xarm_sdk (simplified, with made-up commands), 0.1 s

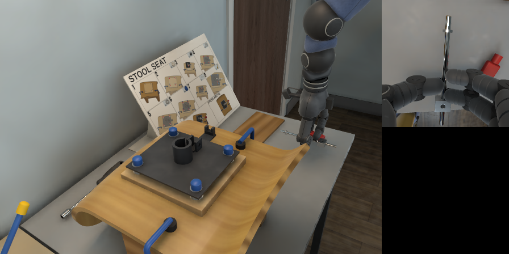R 71 -772 52, -10 -5 -99, -79 -60 11, 1, tips 0 -14 159, 15 9 160, -15 9 160. Base. Camera 601 -107 625, -21 -81 -54, -95 29 -7
arm.set_servo_cartesian([70.6, -772.3, 52.1, 173.8, 1.0, -53.2])
arm.set_gripper_position(3)
arm.move_thumb(0.0, -13.6, 158.8)
arm.move_index(15.2, 9.5, 160.1)
arm.move_middle(-15.2, 9.4, 160.2)
base.move(0.0, 0.0, 0.0)

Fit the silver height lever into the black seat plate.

arm.set_servo_cartesian([102.2, -762.2, 93.1, 171.4, 3.0, -62.3])
arm.set_gripper_position(0)
arm.move_thumb(0.0, -8.6, 155.8)
arm.move_index(15.2, 5.5, 158.2)
arm.move_middle(-15.2, 6.0, 159.1)
